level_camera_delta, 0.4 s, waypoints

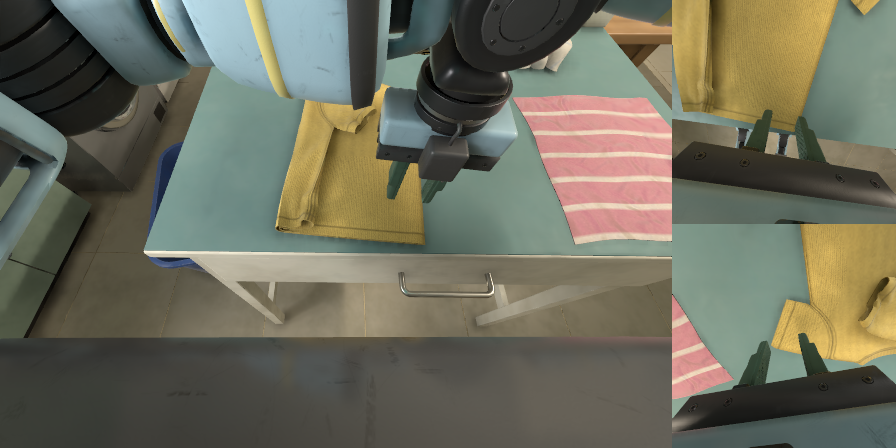R 197 280 381, -4 100 0, -99 -4 10, 40. L 93 280 199, -4 100 1, 99 4 -11, 33. Base. Head 0 62. Camera 1143, 0 88 47, 100 0 0

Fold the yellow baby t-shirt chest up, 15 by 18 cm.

R493529503501500502500 L519529495500500502500 B500500500
